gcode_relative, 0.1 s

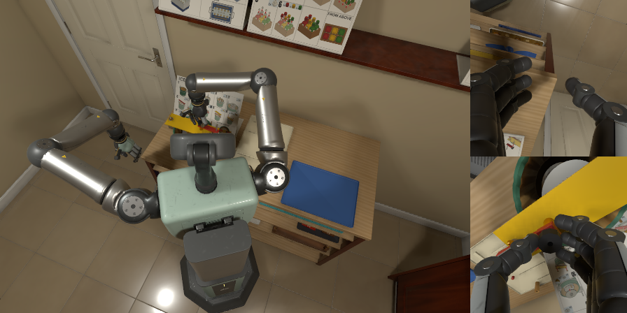R 549 -40 289, 3 1 -100, 90 43 3, 24, tips 0 -20 145, 23 16 145, 0 22 147, -23 15 146. L 507 340 171, 1 0 -100, 41 91 0, 40, tips 0 30 145, 23 -28 147, 0 -28 146, -23 -28 147. Base. Camera -310 22 1327, 51 -15 -85, -24 -97 3

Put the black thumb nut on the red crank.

T1 G91 G1 X-0.8 Y0.8 Z-0.1 A0.0 B0.0 C0.0 S8.9
T2 G91 G1 X0.0 Y0.0 Z0.0 A0.0 B0.0 C0.0 S39.9
